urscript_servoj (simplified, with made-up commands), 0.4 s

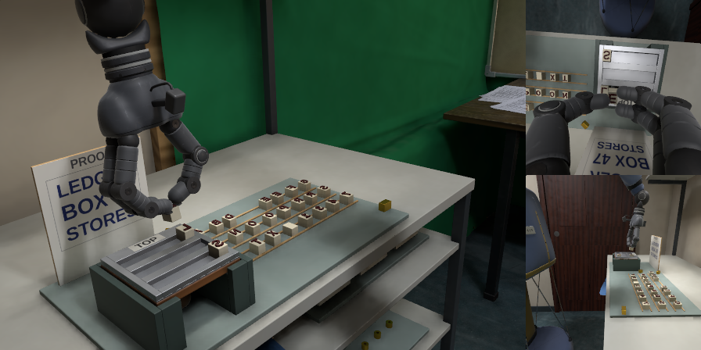R joints 125 10 -117 98 -72 40 75, 693 51 141, -16 -8 -98, -15 99 -5, 9, tips 0 -17 159, 15 14 160, -15 14 160. Torso joints 556. Base. Camera 125 316 421, 74 -56 -37, -62 -79 -5
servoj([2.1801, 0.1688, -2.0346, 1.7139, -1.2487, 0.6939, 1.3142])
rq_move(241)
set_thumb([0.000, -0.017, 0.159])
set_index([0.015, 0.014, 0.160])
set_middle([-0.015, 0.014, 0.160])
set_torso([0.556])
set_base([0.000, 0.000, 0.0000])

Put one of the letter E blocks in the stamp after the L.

servoj([2.1433, 0.1673, -2.0342, 1.7157, -1.2370, 0.6636, 1.3380])
rq_move(255)
set_thumb([0.000, -0.014, 0.157])
set_index([0.015, 0.012, 0.159])
set_middle([-0.015, 0.012, 0.159])
set_base([0.000, 0.000, 0.0007])
